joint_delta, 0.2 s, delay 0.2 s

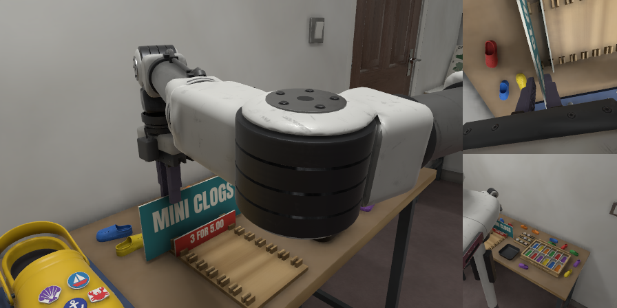R joints -59 88 84 103 -89 -97 68, 737 68 119, 0 0 -100, -93 38 0, 16. Torso joints 630. Base. Camera 403 514 385, 40 -85 -33, -91 -41 -3

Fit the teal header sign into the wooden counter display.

R498493507502508505500500 B500500500
